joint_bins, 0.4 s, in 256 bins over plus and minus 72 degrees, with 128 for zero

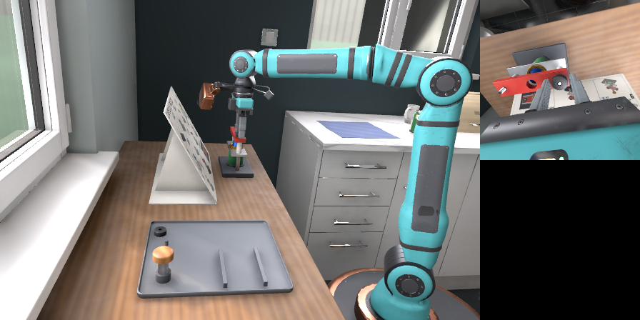R joints 30 1 95 0 84 -32, 583 -301 156, 0 0 -100, -3 100 0, 38. Camera 784 800 473, -17 -92 -35, -98 16 8

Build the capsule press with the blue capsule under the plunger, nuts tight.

128 128 128 128 128 43 87
